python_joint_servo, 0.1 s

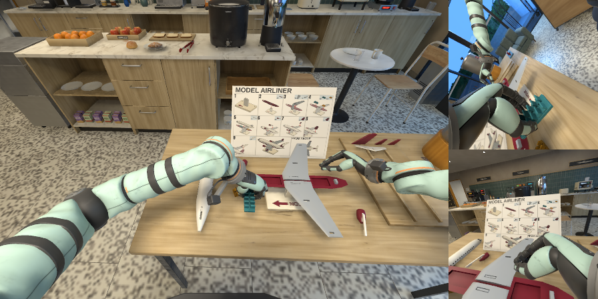R joints 59 89 -88 104 34 9 108, 487 -315 170, 13 76 -64, 98 -17 0, 0, tips 12 35 103, 18 42 106, 4 41 105. L joints 55 22 -53 104 83 -83 7, 394 -75 155, 16 0 -99, 1 100 1, 25, tips 12 -19 105, 18 -56 106, 4 -57 105. Torso joints 319. Base. Head 0 42. Camera 105 -2 631, 70 0 -71, 0 -100 0
right.servo_j([1.026, 1.562, -1.536, 1.818, 0.599, 0.161, 1.891])
right.gripper.move(0.000)
right.move_thumb(0.012, 0.035, 0.103)
right.move_index(0.018, 0.042, 0.106)
right.move_middle(0.004, 0.041, 0.105)
left.servo_j([0.964, 0.386, -0.930, 1.812, 1.441, -1.445, 0.128])
left.gripper.move(0.025)
left.move_thumb(0.012, -0.019, 0.105)
left.move_index(0.018, -0.056, 0.106)
left.move_middle(0.004, -0.057, 0.105)
torso.move(0.319)
base.move(0.000, 0.000, 0.000)
head.move(0.000, 0.733)

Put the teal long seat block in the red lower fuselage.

right.servo_j([1.027, 1.562, -1.537, 1.817, 0.598, 0.161, 1.891])
right.move_thumb(0.013, 0.038, 0.102)
right.move_index(0.018, 0.040, 0.105)
right.move_middle(0.004, 0.040, 0.104)
left.servo_j([0.993, 0.351, -0.946, 1.819, 1.336, -1.481, 0.352])
left.gripper.move(0.010)
left.move_thumb(0.015, -0.030, 0.103)
left.move_index(0.018, -0.048, 0.104)
left.move_middle(0.004, -0.054, 0.104)
